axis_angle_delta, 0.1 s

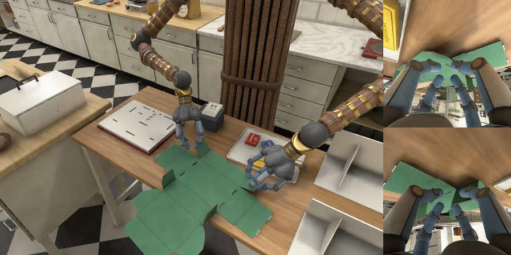R 590 -89 66, 45 33 -83, 20 87 45, 33, tips 0 -25 179, 39 14 183, -1 27 180, -25 0 179. L 680 214 69, 20 -51 -84, 30 84 -44, 32, tips 0 27 180, 26 -6 179, 0 -25 179, -24 0 179. Base. Camera 1333 276 863, -69 -33 -65, -41 91 -3

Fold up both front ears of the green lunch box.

right position: 0.6 1.8 1.2; rotation: -1.00 0.06 -0.01 0.8; gripper: 3.0; thumb: 0.0 0.0 0.0; index: -1.0 -0.1 -0.3; middle: 0.1 -0.3 -0.1; ring: 0.0 0.0 -0.1
left position: -0.6 -1.9 1.1; rotation: 0.78 -0.63 -0.01 0.4; gripper: 2.9; thumb: 0.0 -0.3 -0.2; index: -0.2 0.6 0.0; middle: 0.0 0.0 0.1; ring: 0.0 0.0 0.0
base: 0.0 0.0 0.0
